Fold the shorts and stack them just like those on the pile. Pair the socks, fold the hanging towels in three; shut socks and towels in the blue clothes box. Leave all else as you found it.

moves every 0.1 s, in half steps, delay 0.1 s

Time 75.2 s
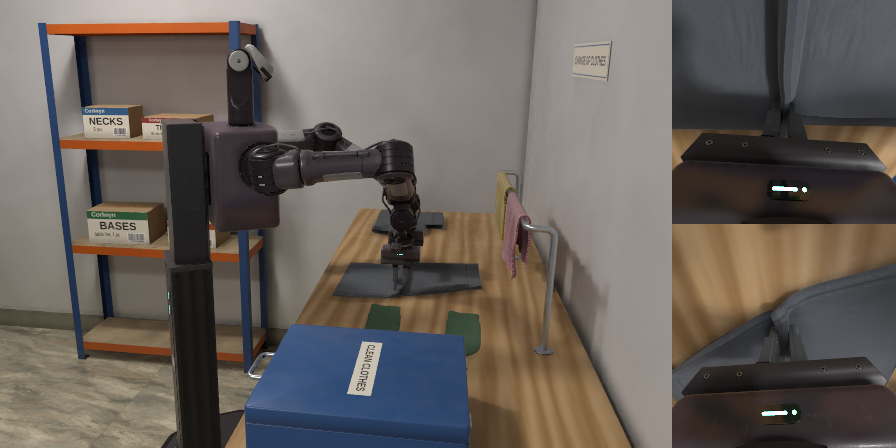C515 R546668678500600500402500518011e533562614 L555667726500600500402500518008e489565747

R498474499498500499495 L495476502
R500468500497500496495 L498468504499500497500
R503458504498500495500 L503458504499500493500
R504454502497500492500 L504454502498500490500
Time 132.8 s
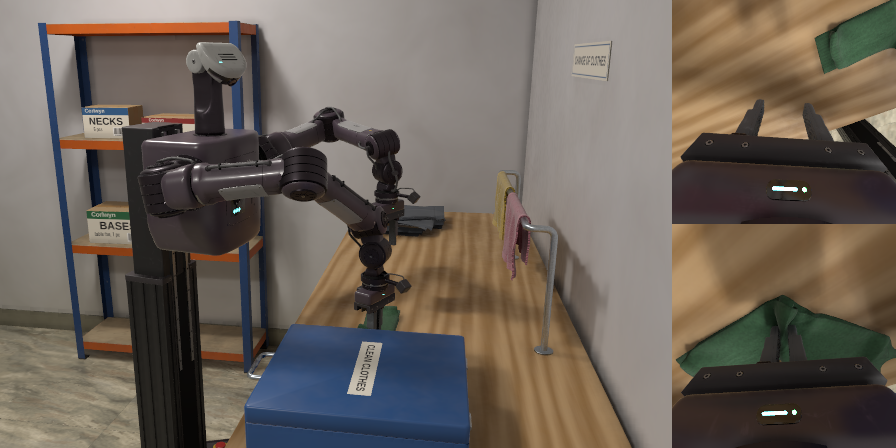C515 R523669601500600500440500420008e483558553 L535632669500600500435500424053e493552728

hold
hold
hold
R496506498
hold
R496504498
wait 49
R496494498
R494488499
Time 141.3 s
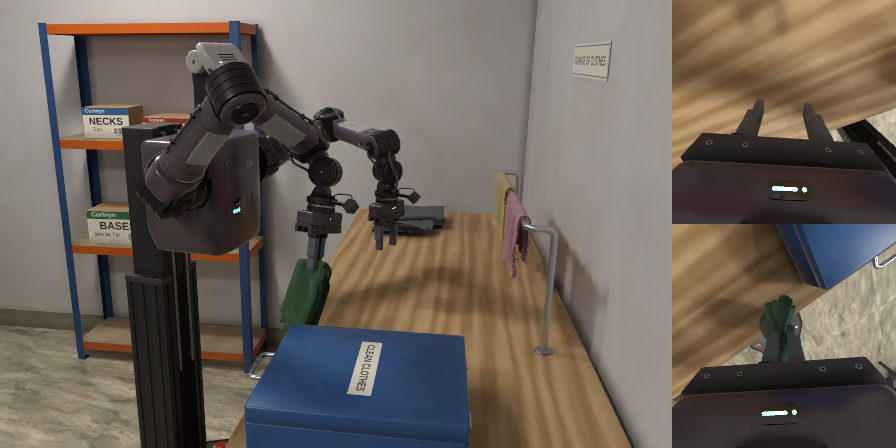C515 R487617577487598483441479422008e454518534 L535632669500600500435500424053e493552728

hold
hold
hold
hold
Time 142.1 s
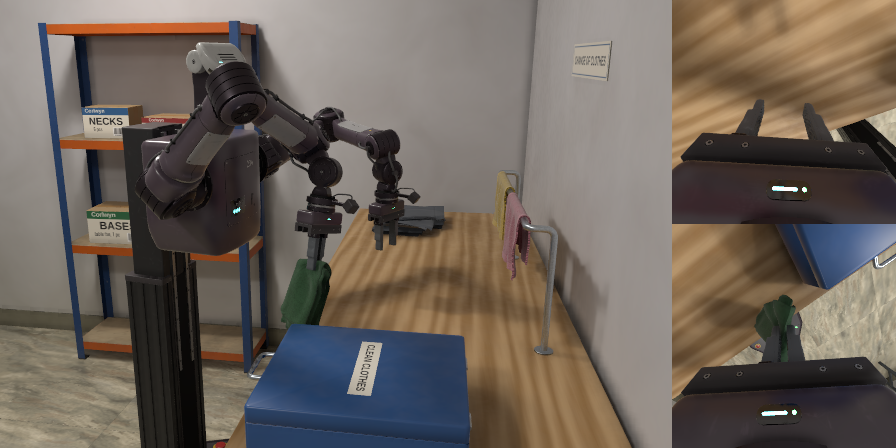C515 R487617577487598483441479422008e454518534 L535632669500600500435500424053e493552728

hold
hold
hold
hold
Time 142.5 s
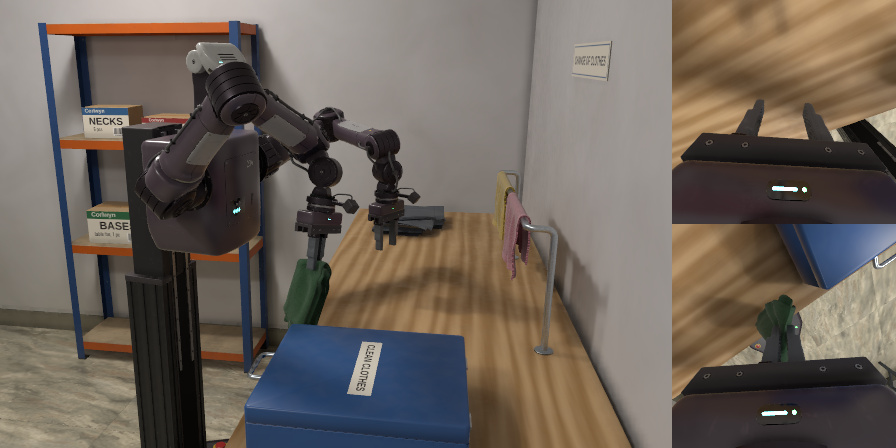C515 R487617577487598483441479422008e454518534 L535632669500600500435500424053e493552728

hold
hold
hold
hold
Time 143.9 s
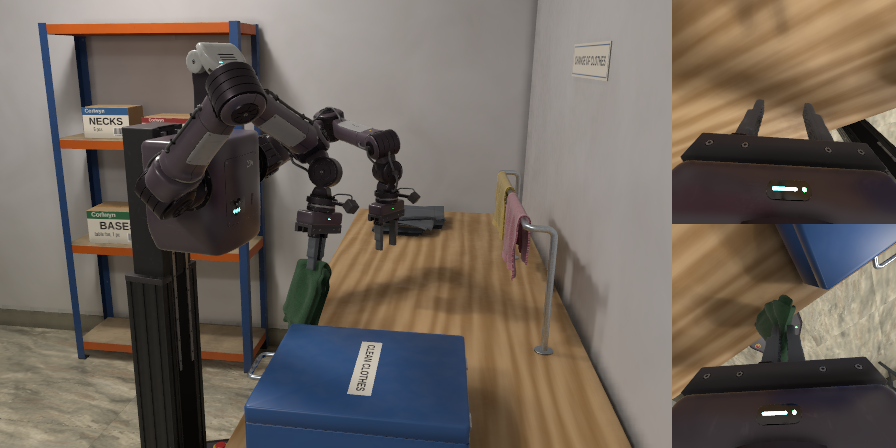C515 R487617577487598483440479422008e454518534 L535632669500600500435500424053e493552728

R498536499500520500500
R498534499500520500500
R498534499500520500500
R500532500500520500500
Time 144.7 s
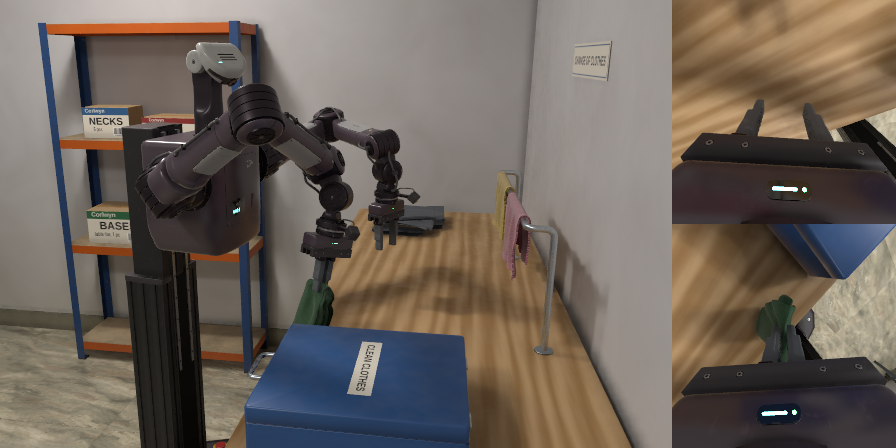C515 R491631578482597487422477441008e462527533 L535632669500600500435500424053e493552728

R527514500496510503500
R527514500498510504500
R530518499498508504500
R532522498497508501500
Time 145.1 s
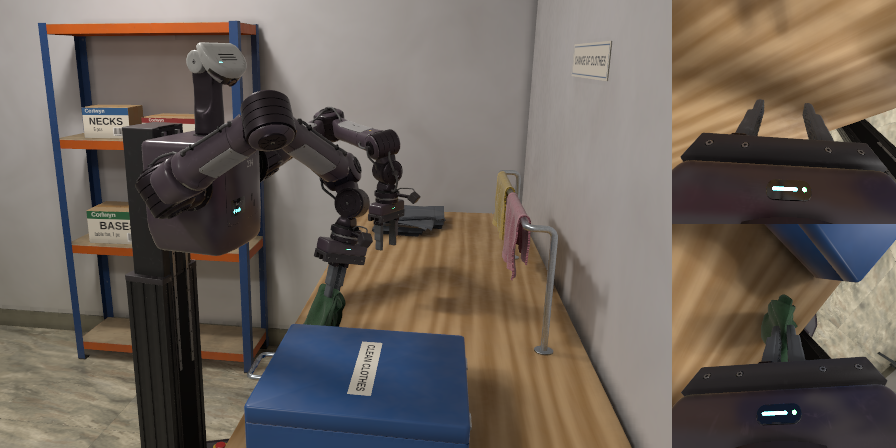C515 R498634578478596486419474448008e467530538 L535632669500600500435500424053e493552728

R531524500497506501500
R531522500499506502500e523518531
R530522501499506502500
R530524499499506502500
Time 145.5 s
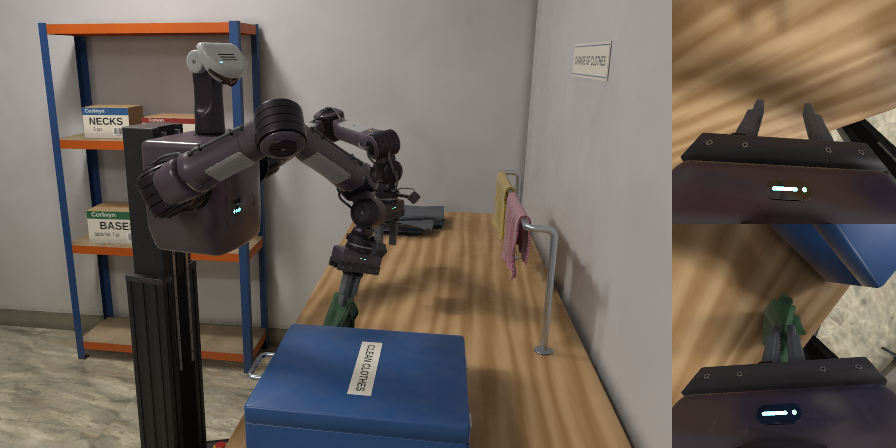C515 R505639578475596486417471452008e472534543 L535632669500600500435500424053e493552728

R527524500
R525524499
R522524500500500500500
R522524500
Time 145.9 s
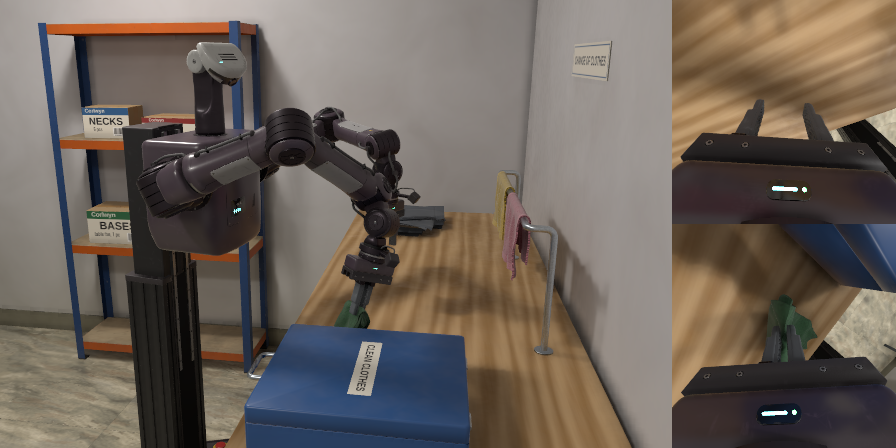C515 R512645578474596486416470454008e476539548 L535632669500600500435500424053e493552728

R524524501
R525524499498500499500
R523526498
R522524500499500502500
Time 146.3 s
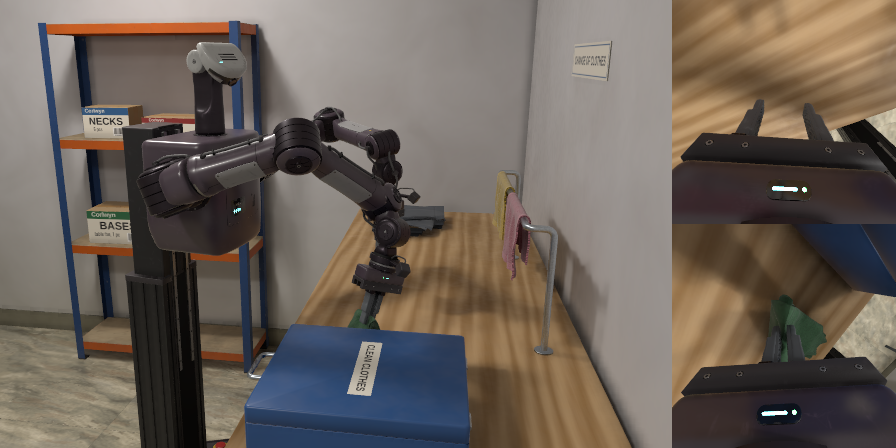C515 R518651578473595485416470454008e479544553 L535632669500600500435500424053e493552728

R521522499
R518518500
R516518499
R516518499e511538523
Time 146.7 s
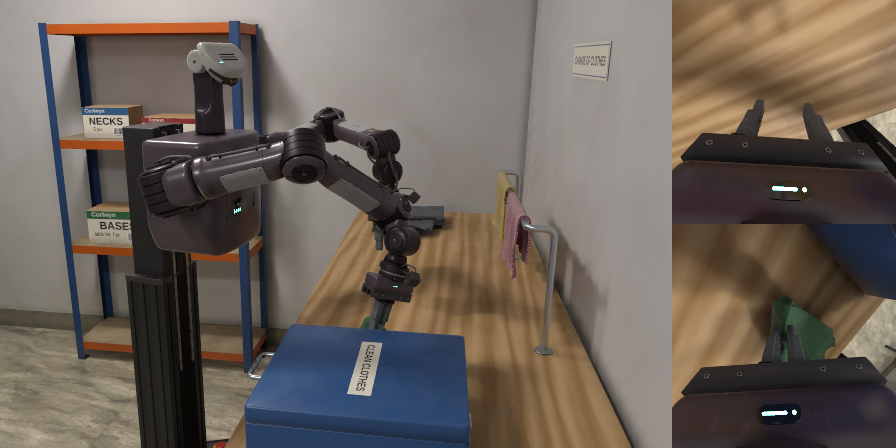C515 R523656578472595485417469454008e482550559 L535632669500600500435500424053e493552728

R516518499500500500500
R515518501
R516518499497500501500
R514518498
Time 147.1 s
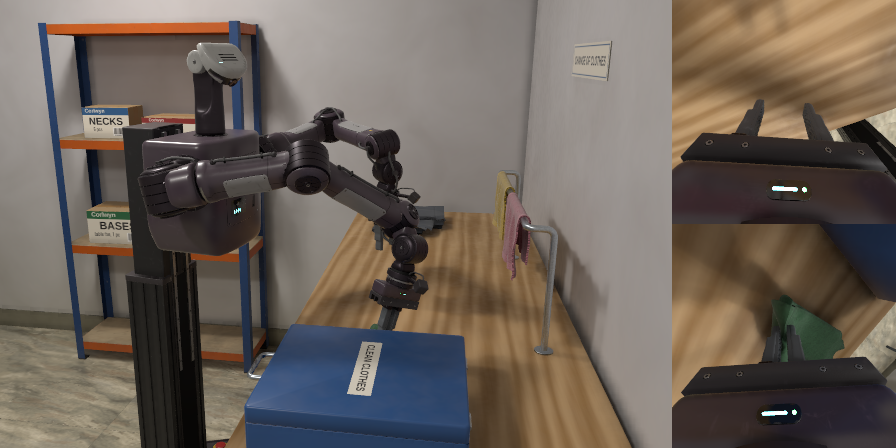C515 R527660578472595485417468454008e483556563 L535632669500600500435500424053e493552728

R513516500
R513512500
R512512497
R510512498
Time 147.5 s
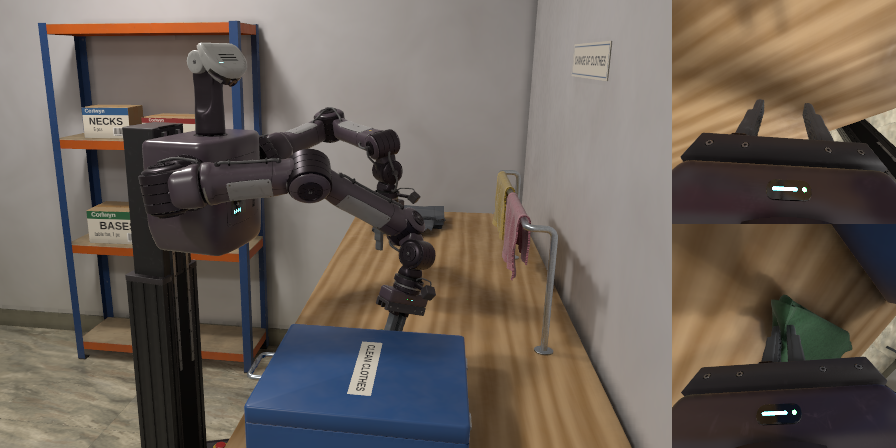C515 R531664579471594484417467455008e484562569 L535632669500600500435500424053e493552728

R504508500
hold
R496498498
hold
hold
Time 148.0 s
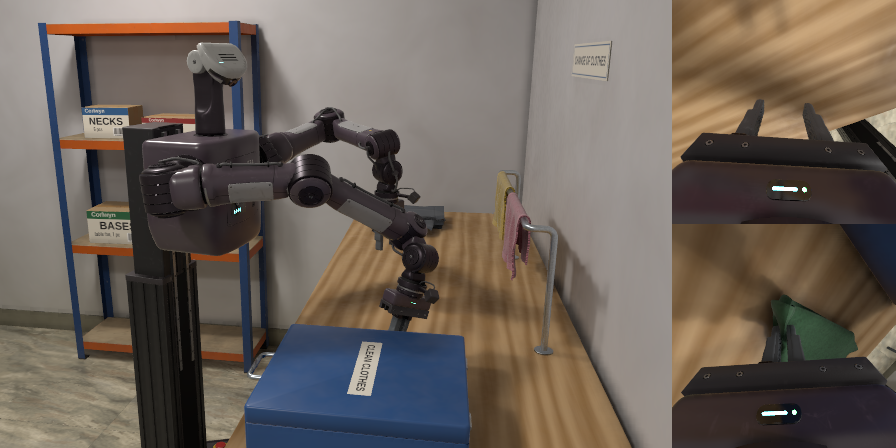C515 R532665579471595484417467455008e484565572 L535632669500600500435500424053e493552728

hold
R496498498504500497503
R501496498504500495514
R501494498503500495500
R500496500503500493516
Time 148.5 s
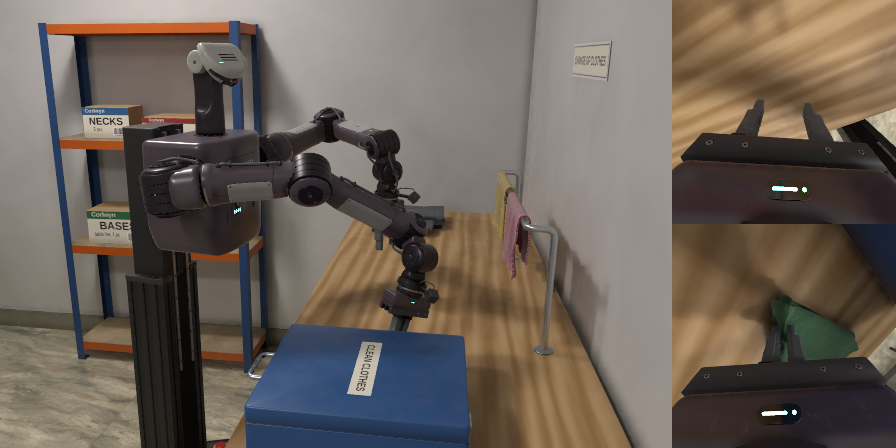C515 R533665579473595486417470454013e484564570 L535632669500600500435500424053e493552728

R502496501503500493500
R504496502503500495507
R505496504503500495500e504510491
R505496504503500493500e501512485
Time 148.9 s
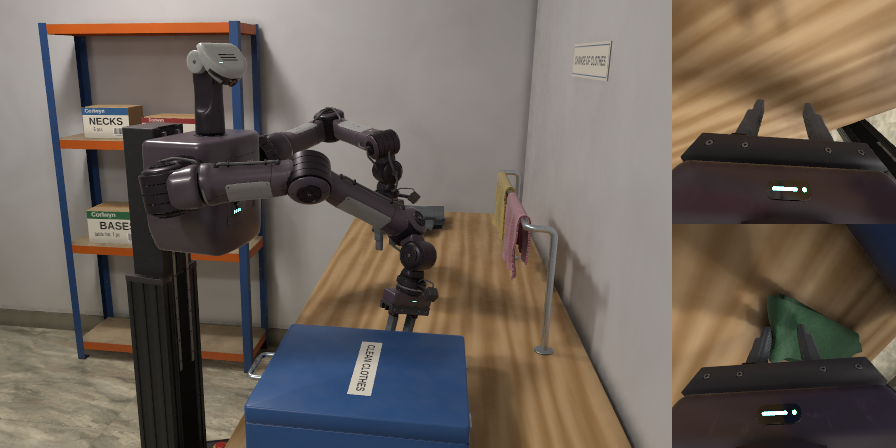C515 R534664579477597488415474453036e484562566 L535632669500600500435500424053e493552728

R507496503504500491500
R512496508507500490500
R515496510507500490500
R514496509505500489500
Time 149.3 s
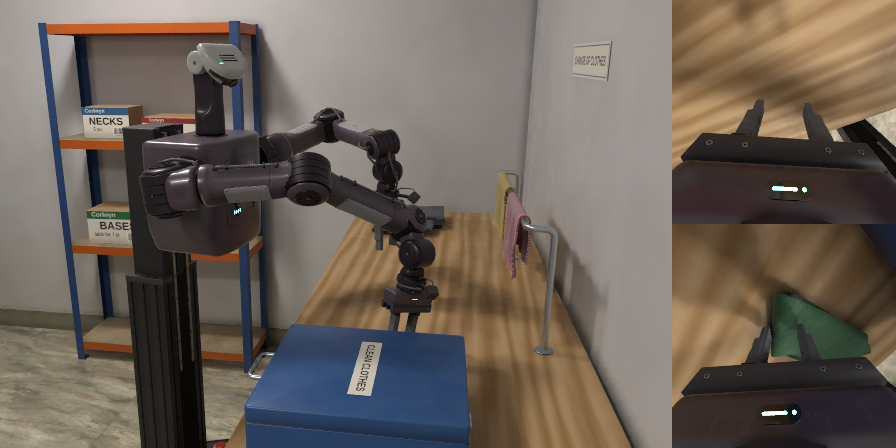C515 R537664581484598491414482453036e484562561 L535632669500600500435500424053e493552728

R514496509506500487500
R514496507506500487500e499510479
R514496507507500490500e500516482
R512492508507500490505e499506484
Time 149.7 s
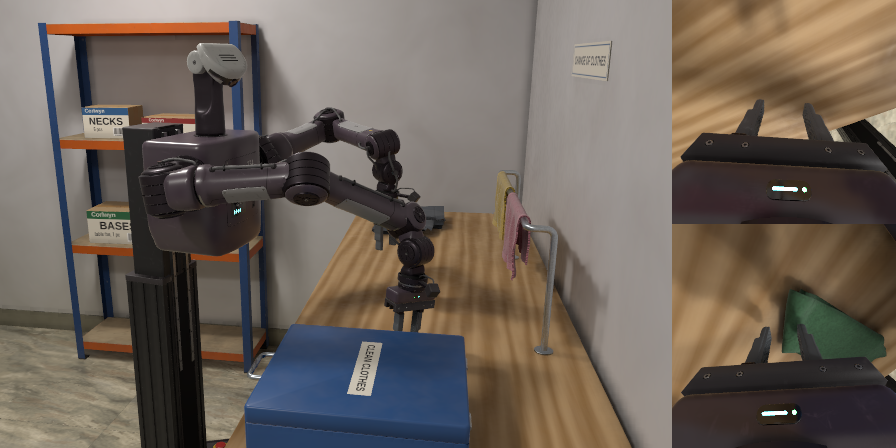C515 R541663583492600496413491452036e484562556 L535632669500600500435500424053e493552728

R500470504509498495500e495488473
R487448500513494502509
R479436497515492505500
R478434496515490505513
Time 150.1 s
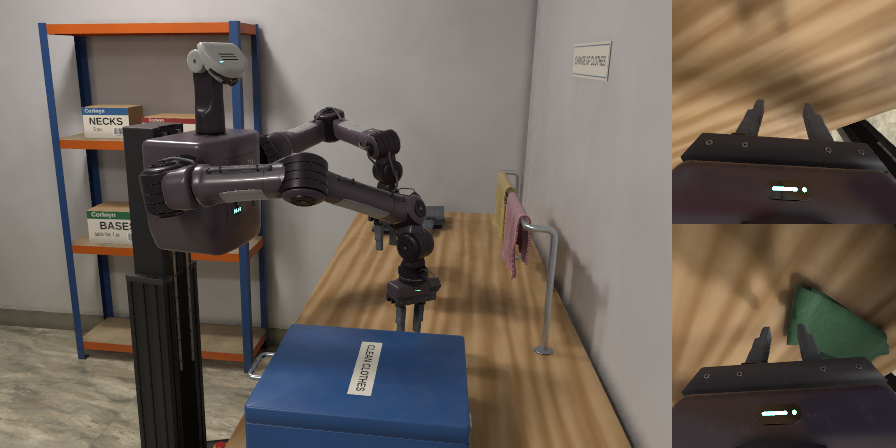C515 R542657584495600503414497450036e482559550 L535632669500600500435500424053e493552728

R479436497515490505500
R479438497513490504500
R484454492505488494500
R489472486495486482505
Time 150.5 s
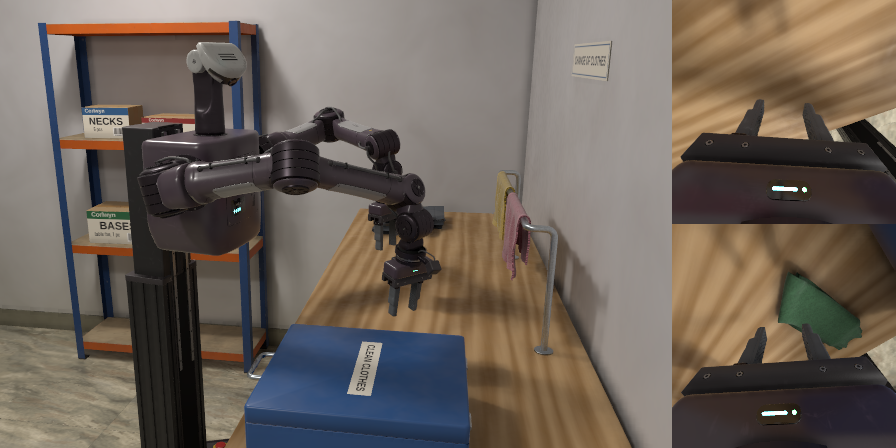C515 R538643583492599513418500443049e479552542 L535632669500600500435500424053e493552728

R491478482493484477500
R491478482493484474500
R491478482492484476500
R491476482492484476504e474474472
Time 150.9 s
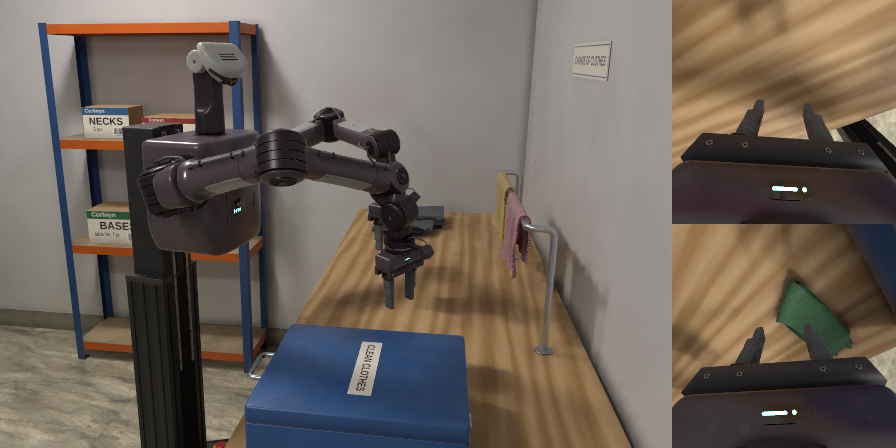C515 R536638580506599509426511434054e473546532 L535632669500600500435500424053e493552728

R490476484493484474500e471474473
R492476485493484474500
R493476483492484476500
R493476483492484476504
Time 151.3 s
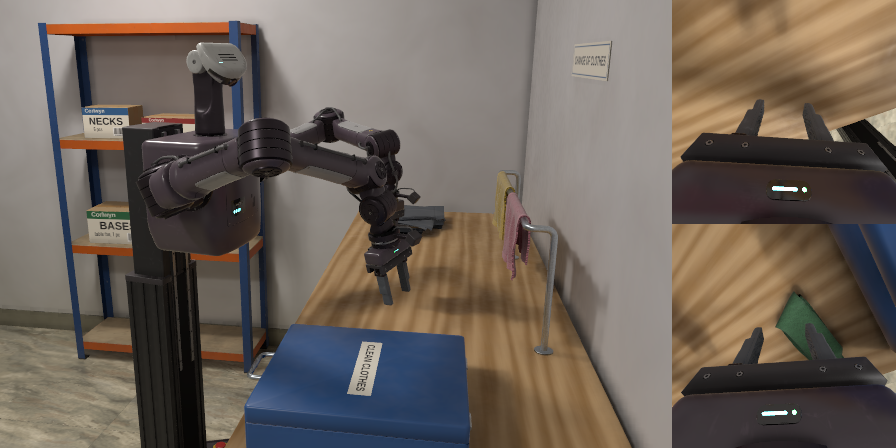C515 R535633577524597505437519424058e466540525 L535632669500600500435500424053e493552728

R490478484492484476500
R490476484493484474500
R492474485493484474500
R492474485492484476504
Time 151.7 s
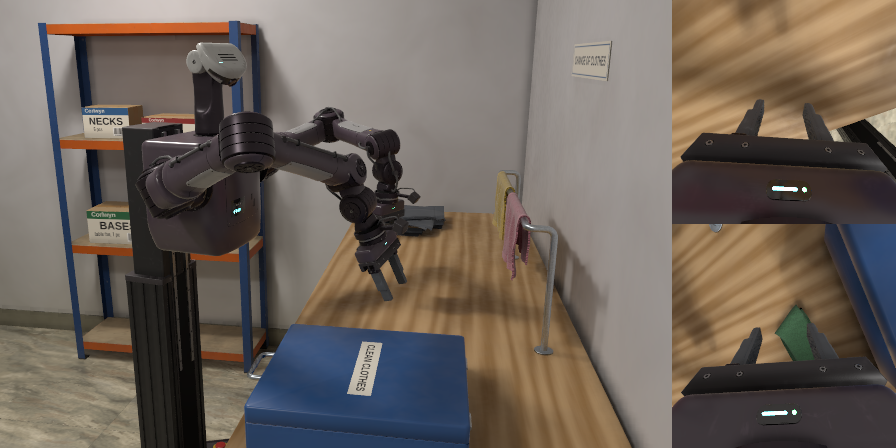C515 R533628573542591503452525416062e459537519 L535632669500600500435500424053e493552728

R492476485492484476500
R491476487493484477500
R494484490495490487500
hold
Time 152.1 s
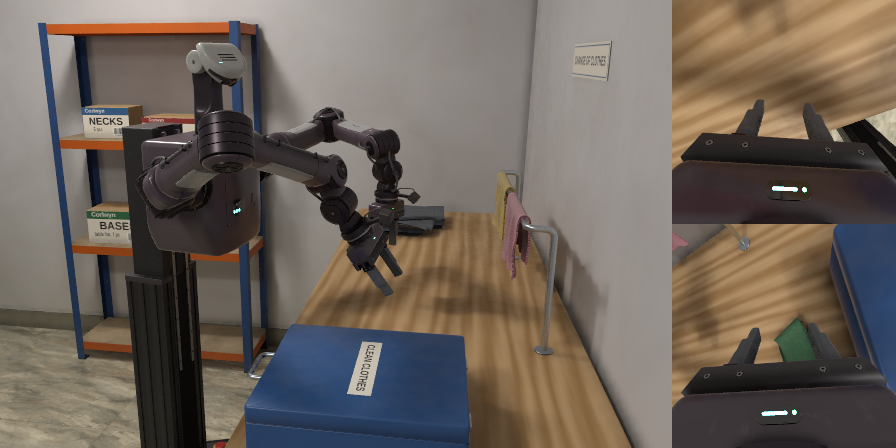C515 R532623570557582504467527409066e451537512 L535632669500600500435500424053e493552728

hold
hold
hold
hold
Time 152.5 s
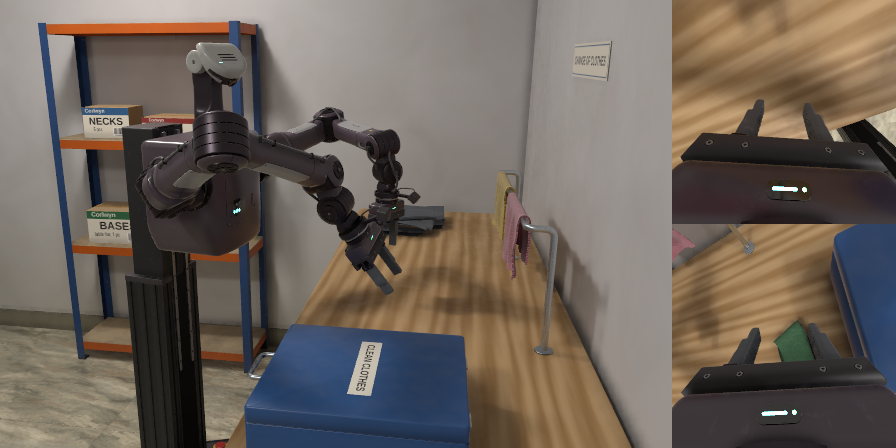C515 R532622570559581504469527409066e450537512 L535632669500600500435500424053e493552728

B500503501
B501512505
B502525511
B502537517
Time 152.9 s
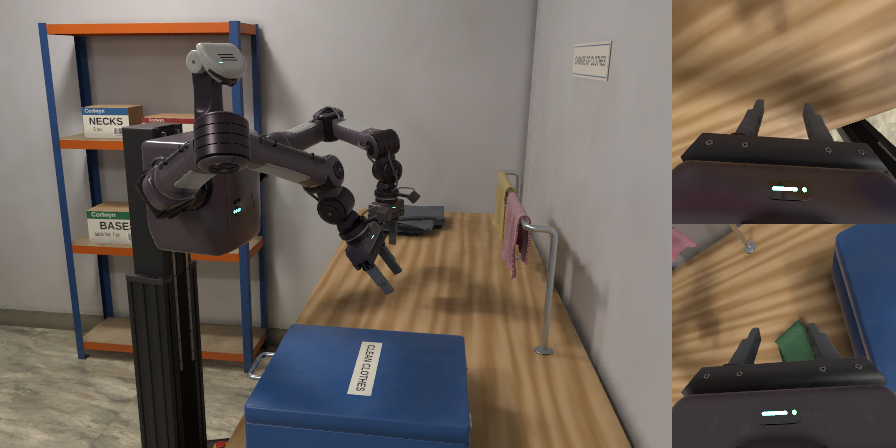C515 R533622571559581504470527409066e452537514 L535632670500600500436501423053e493552730

B503546521
B503551523
B503553523
B503552523
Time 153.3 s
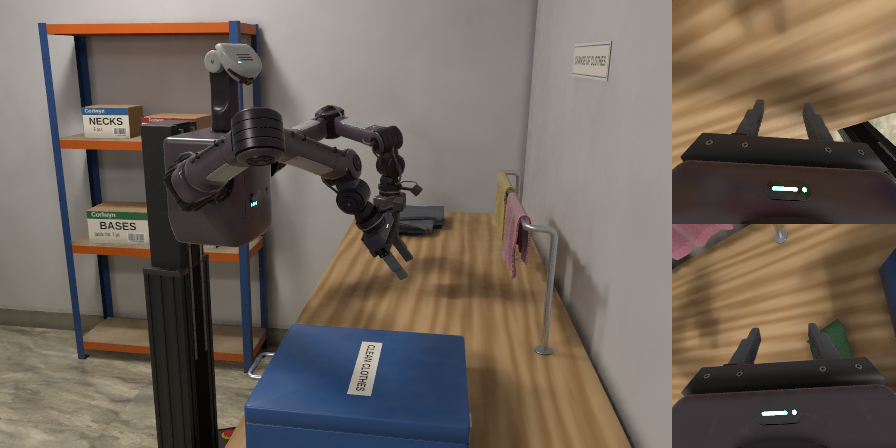C515 R543622598558581508475527407066e465536534 L539632697500600500441500420053e493552753

B503547521
B502539518
B501529513
B501516508
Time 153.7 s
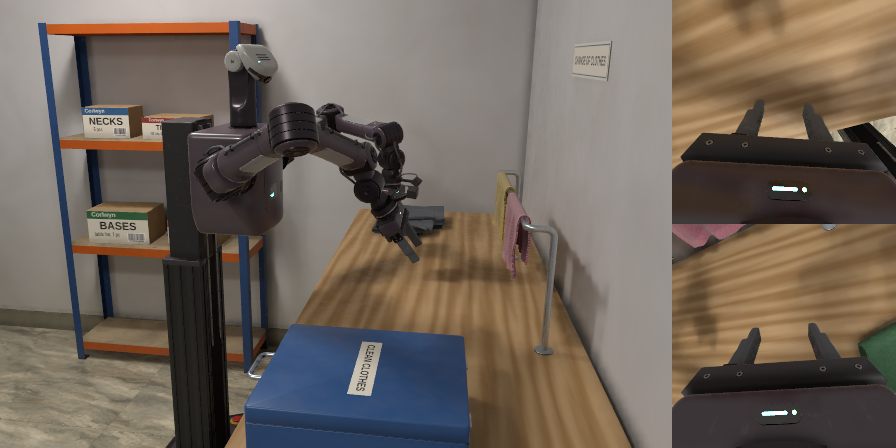C515 R552622627557581511481526405066e478537557 L542633725500600499446500416053e493552778

hold
hold
hold
hold
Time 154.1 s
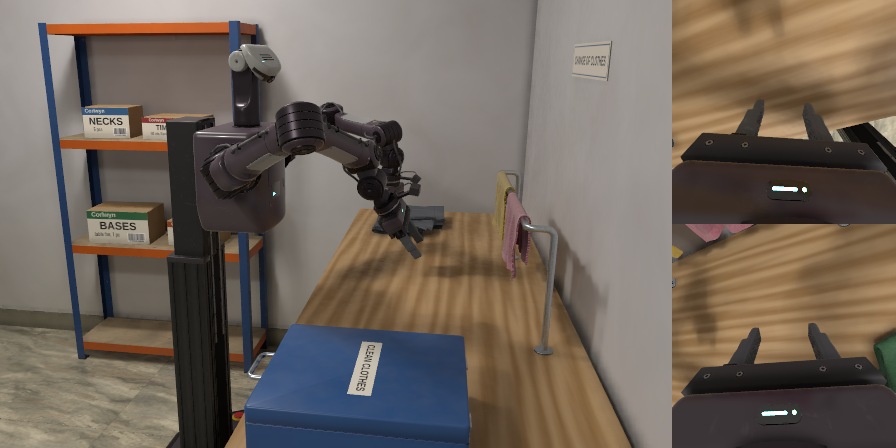C515 R553622631557581512482527405066e480537562 L542632729500600500447500415053e492552782

L498502508500500500500
hold
hold
hold
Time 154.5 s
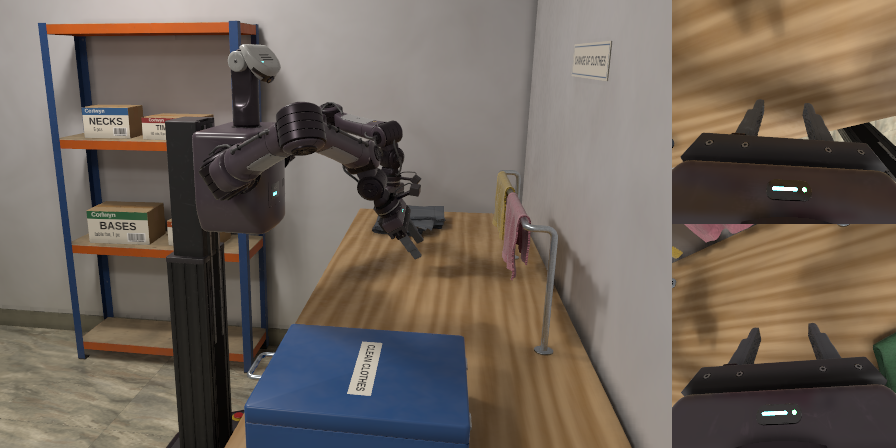C515 R553622632557581512482527405066e481537562 L542632730500600500447500415053e492552782

hold
hold
R501498494497496496500 L504494495500514496500
R503496490496490494500 L509490491503528490503
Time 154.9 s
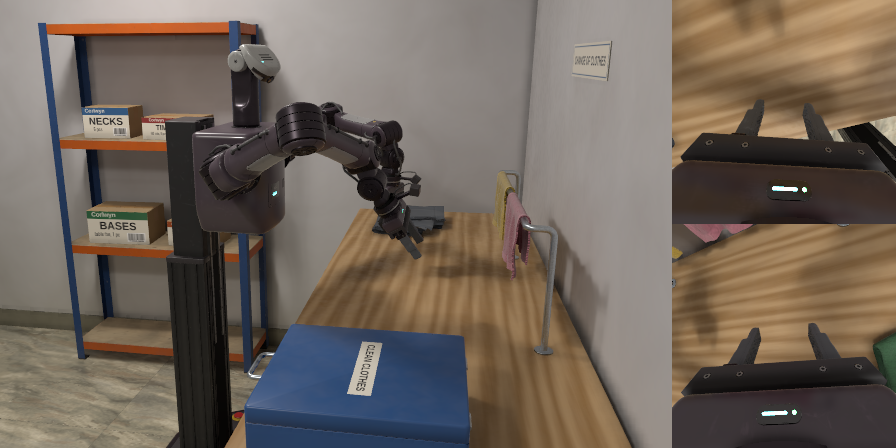C515 R553622631557581512482527405066e481537562 L542632729500600500447500415053e492552782

R504496487496488494500 L511486487503534488500
R505496485496488494500 L511486486503536488500
R504496487496488494500 L511486487502534487500
R504498487494488495500 L512486488502534487500
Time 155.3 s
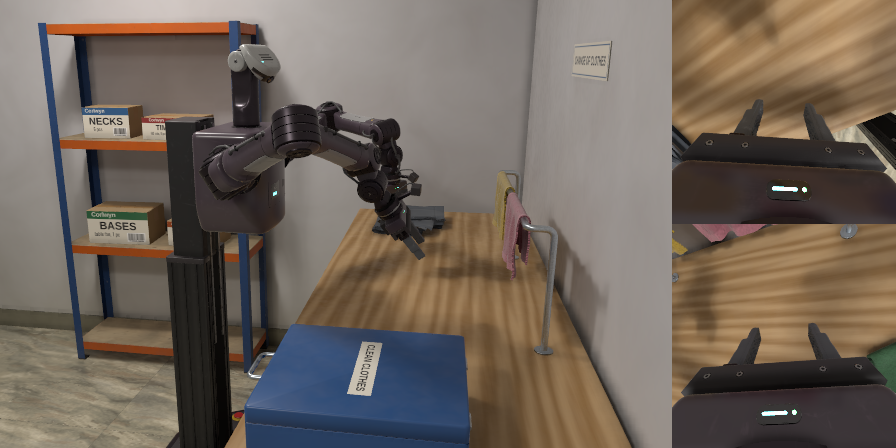C515 R555622629560579515491524403066e478538559 L545630727508600501428507431056e492551782

R503496488494490495500 L512486488501534489500
R504496487496490494500 L511488487503534490500
R504496487496488494500 L511488487503534488500e498492499
R504498487495488493497 L511486486502534487500
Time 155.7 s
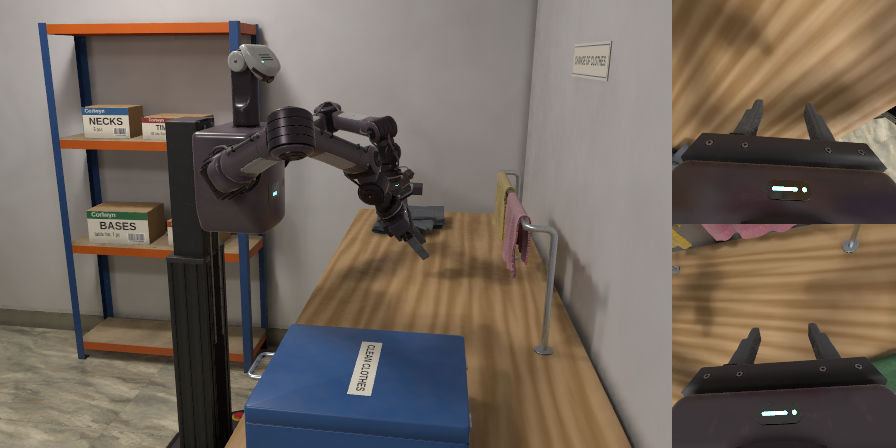C515 R556621627562577517500521402066e476539556 L548627725517599499414514451056e491551783

R504496487495488493500 L511486487502534487500
R503496488496488494500 L511488487503534490500
R505496489496490494500 L511486487503532490500
R506498487496490494500 L511486486502532487500
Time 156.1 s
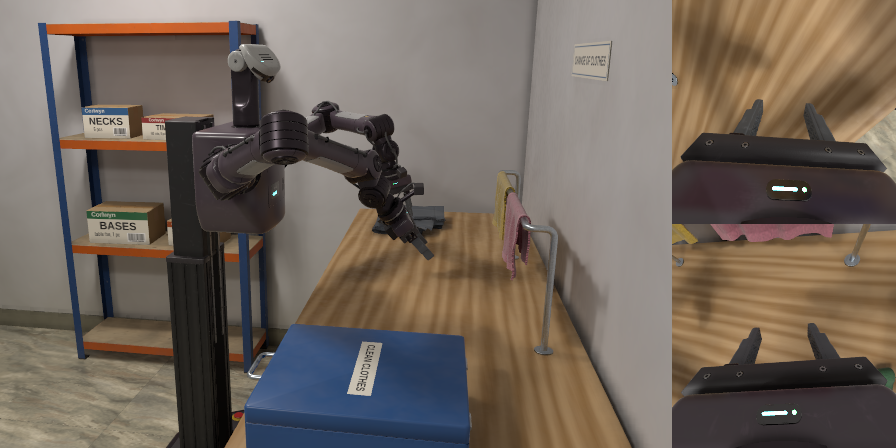C515 R558621624564574520511517402063e473540553 L551625722524597495406522476056e490551784

R504496487495488493500e489516486 L511486486502534487500
R503496488495488493500 L511486487503534488500
R503496488496488494500 L509486486501534489500
R504496487496490494500e489518486 L509486486501534489503
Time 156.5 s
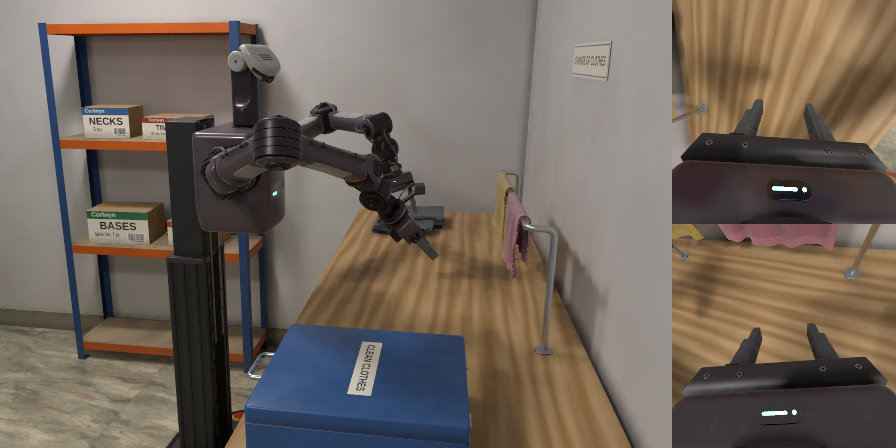C515 R559620621566572522520512403063e470543550 L554622719531595490405531501056e488552785

R504496487496490494500 L511486487502534487500
R503498488494488495500 L510486485503534488500
R503498488494488495500 L510488485503534490500
R503496488496488494497e490518488 L510488485501534489500e495498502
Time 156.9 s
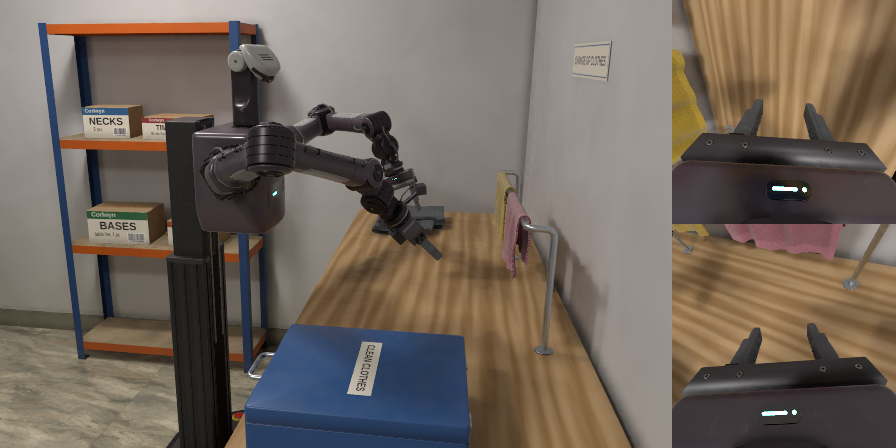C515 R561620619567570525528508404063e467545547 L556619716535592483412539526056e486554786

R504496487496488494497 L509486486502534487500
R504496487496490494500 L509484486502534487500
R503496488496490494500 L509486486501532489500
R505496489496488494500e491516491 L509490486503532488500
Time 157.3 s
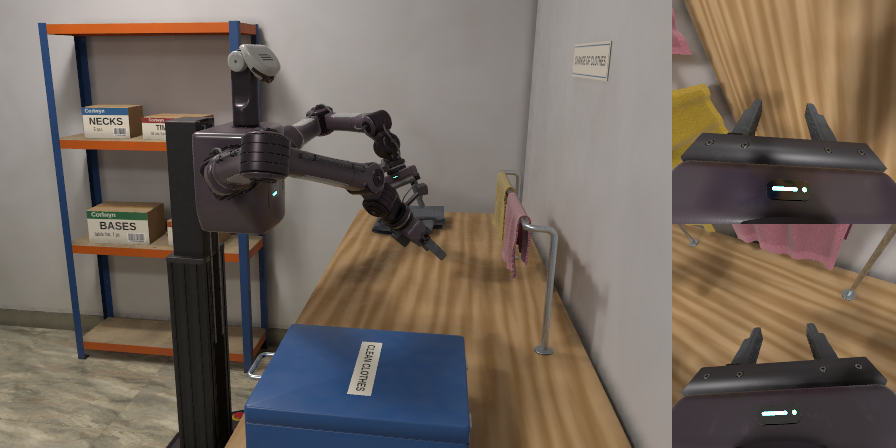C515 R562619616567568529537503407060e464548545 L559617713537589474425545548059e484555787

R507498486499492493500e490524488 L517494484506530483500
R508500484501496494500e492524489 L522498482507526477500
R510498485503498495500 L525500481508524475500
R510498485503498493500 L525502481508524475500
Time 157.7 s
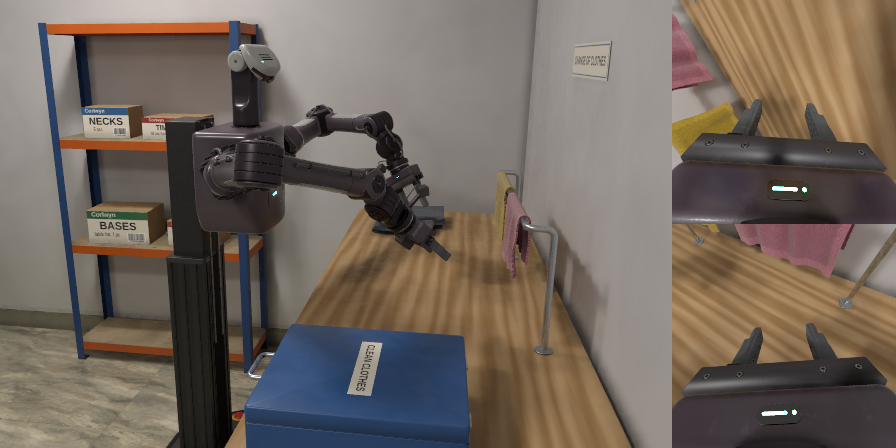C515 R564619613569565532543500410060e462552542 L563616710542585469444551565059e485555787

R510498485503498493500 L525502481508524475500e512510494
R511500486503498493500 L525500481508524475500
R511500486503498493500 L525500481508524475500
R510500485503498495500 L525500481508524475500
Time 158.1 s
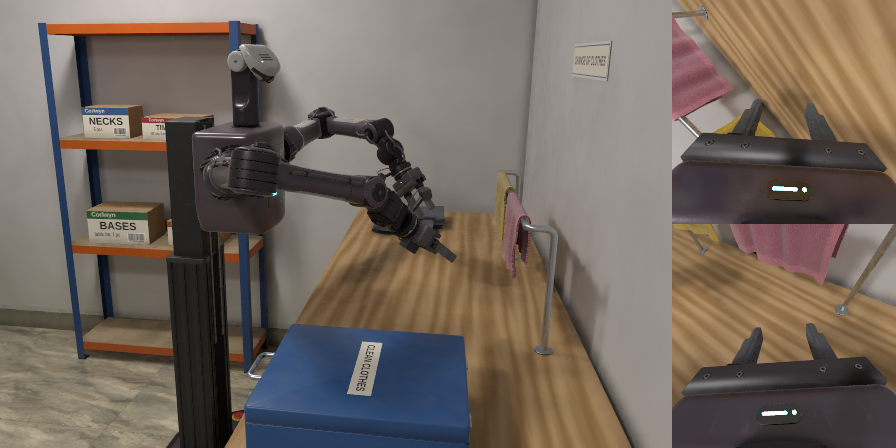C515 R567619610571561535544500410060e460555541 L569616705551579465468555577059e486557787

R510498485503498495500 L523502480508524475500
R509496486503498493500 L523502480509524473500
R509498486503496493500 L523502480508524475500
R510498485503498493500 L524500478508524475500
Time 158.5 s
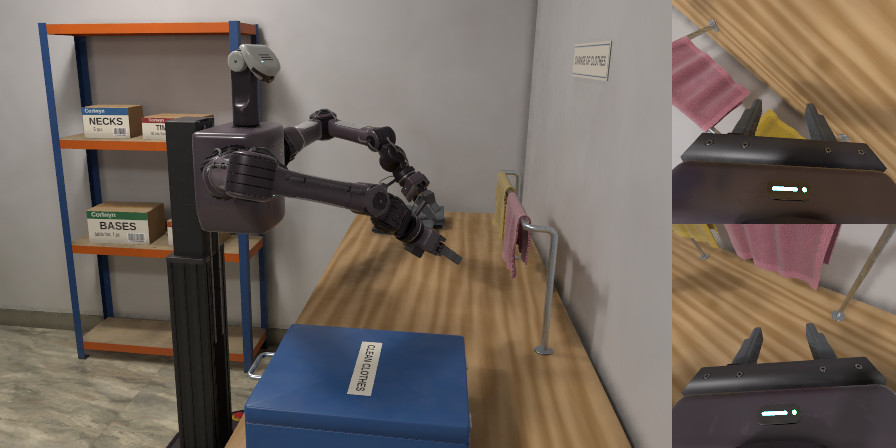C515 R570619607573557538546500411060e458557540 L575617701558571460493553584059e487558787

R511500486503498493500 L526500479508524475500e514510494
R511498486503498495500 L523500480508524475500
R510498485503498495500 L521500479508524475500
R509498486503496493500 L521500479510524474500
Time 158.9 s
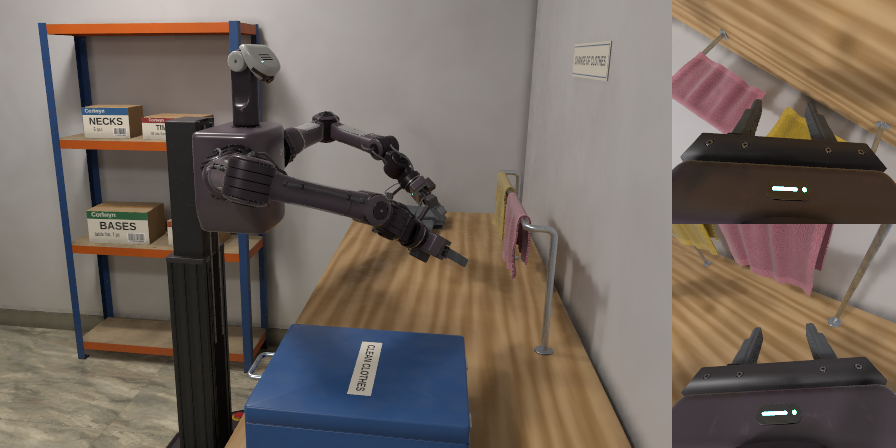C515 R573619603575552540547500412060e457559540 L581617696563562453519547586059e489560786

R510498485505498494500 L521500479510524474500
R510498485505498494500 L523500480508524475500
R510498485503498493500 L521500479507526477500
R509498486503498495500 L521500479508526475500e521514488
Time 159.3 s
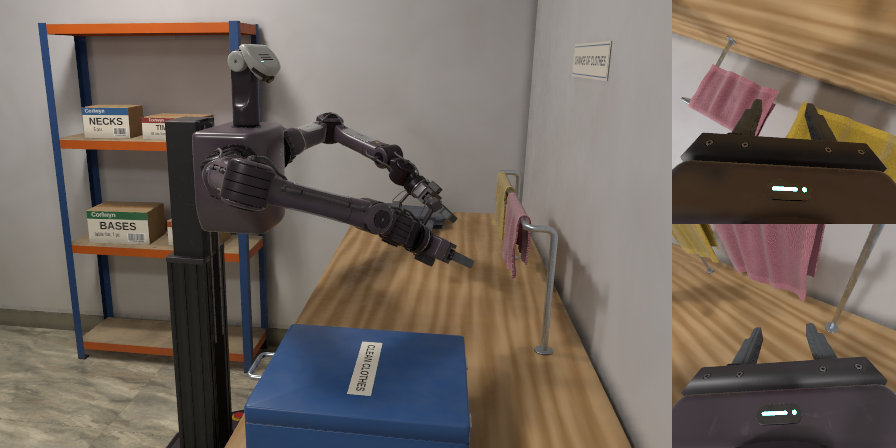C515 R575619600577547543549501413060e457561539 L586618692564553445543535584059e492561784

R510498485503498495500 L521502479508524475500
R511498487503496493500 L520502481508524475500
R510498485503498493500e506518501 L520500481508524475500
R510498485503498493500e506520501 L519500478508524475500
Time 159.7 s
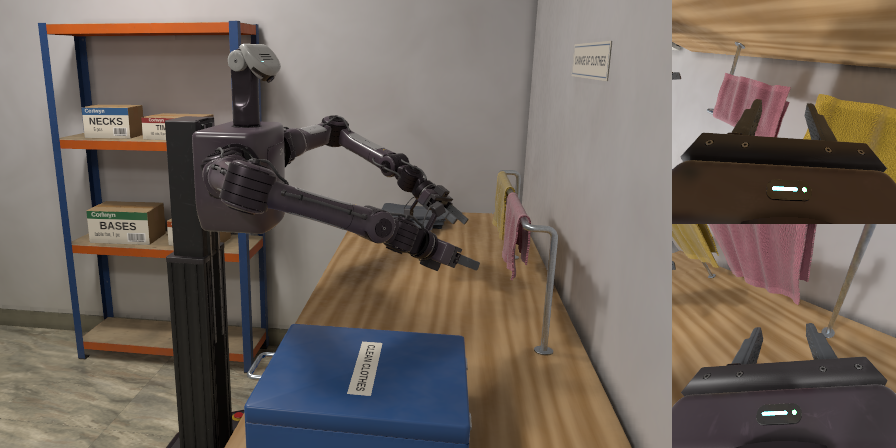C515 R578619597578543546551500414060e457562539 L591619687562545436563519575059e496563782

R510500485503498493500 L519500478508524475500
R508498488503498495500 L519500480507522477500
R503498493502498496500 L510502489505514485500
hold
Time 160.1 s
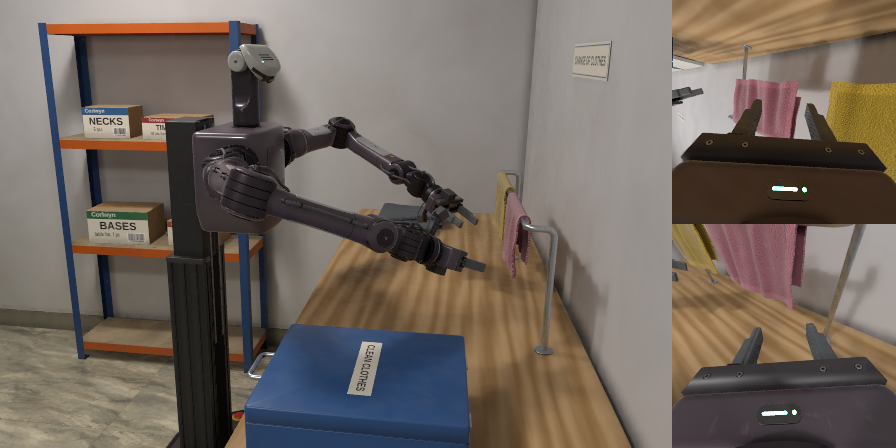C515 R580619594579538548552500415060e457565539 L596619682557538428578502563059e501564778

hold
R497496501
hold
hold
